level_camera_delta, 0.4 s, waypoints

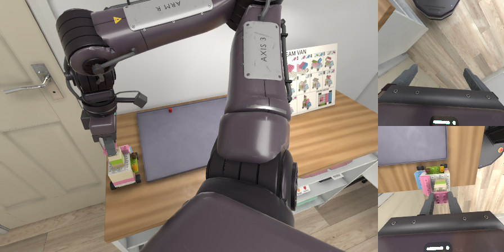R -210 364 309, -11 99 -4, 30 0 -95, 31. L -441 405 40, 0 100 0, -45 0 -89, 110. Base. Head -63 43. Camera 545, 0 68 73, 100 0 0

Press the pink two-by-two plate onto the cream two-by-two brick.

R504505502500500500470 L501500501500500500500 B500500500
